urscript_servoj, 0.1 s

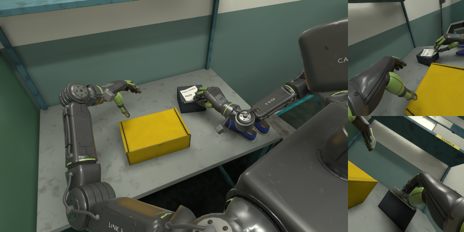R joints 69 54 -108 126 -39 -76 111, 510 -162 99, 80 8 -59, 59 4 81, 0, tips 15 41 123, 21 52 125, 5 52 125, -12 51 121, -28 50 109. L joints 59 26 -32 71 91 -74 -27, 588 92 155, -9 -46 -88, -56 76 -34, 90, tips 15 6 125, 21 -99 125, 4 -99 126, -12 -100 122, -27 -96 106. Torso joints 358. Base. Camera 37 305 657, 57 -42 -71, -59 -81 1
servoj([1.2026, 0.9362, -1.8873, 2.1999, -0.6747, -1.3274, 1.9393]) # right
rq_move(255) # right
set_thumb([0.015, 0.041, 0.123]) # right
set_index([0.021, 0.052, 0.125]) # right
set_middle([0.005, 0.052, 0.125]) # right
set_ring([-0.012, 0.051, 0.121]) # right
set_little([-0.028, 0.050, 0.109]) # right
servoj([1.0220, 0.4486, -0.5559, 1.2357, 1.5809, -1.2981, -0.4629]) # left
rq_move(17) # left
set_thumb([0.015, 0.006, 0.125]) # left
set_index([0.021, -0.099, 0.125]) # left
set_middle([0.004, -0.099, 0.126]) # left
set_ring([-0.012, -0.100, 0.122]) # left
set_little([-0.027, -0.096, 0.106]) # left
set_torso([0.358])
set_base([0.000, 0.000, 0.0000])

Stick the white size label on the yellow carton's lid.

servoj([1.2289, 0.9545, -1.8661, 2.2220, -0.6364, -1.3091, 1.9162]) # right
set_thumb([0.016, 0.051, 0.120]) # right
set_index([0.020, 0.044, 0.122]) # right
set_middle([0.005, 0.049, 0.123]) # right
set_ring([-0.013, 0.051, 0.121]) # right
set_little([-0.027, 0.050, 0.109]) # right
servoj([1.0200, 0.4504, -0.5552, 1.2401, 1.5799, -1.2963, -0.4614]) # left
set_thumb([0.015, 0.005, 0.125]) # left
set_little([-0.028, -0.099, 0.104]) # left
set_base([0.000, 0.000, 0.0001])
